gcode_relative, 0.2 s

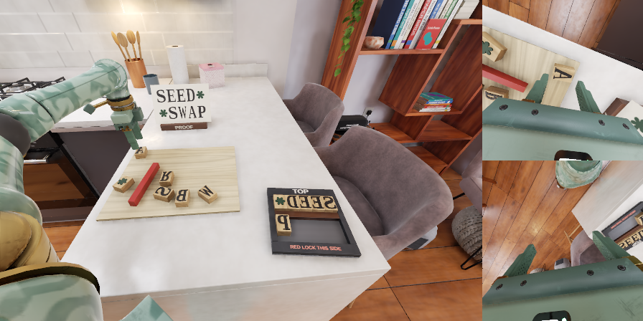R 341 -230 254, 0 0 -100, 0 100 0, 110. L 413 652 69, -1 -1 -100, 70 71 -1, 54. Base. Head 34 39. Camera 154 48 433, 64 43 -63, 56 -83 0

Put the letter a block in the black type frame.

T2 G91 G1 X-0.1 Y1.2 Z0.0
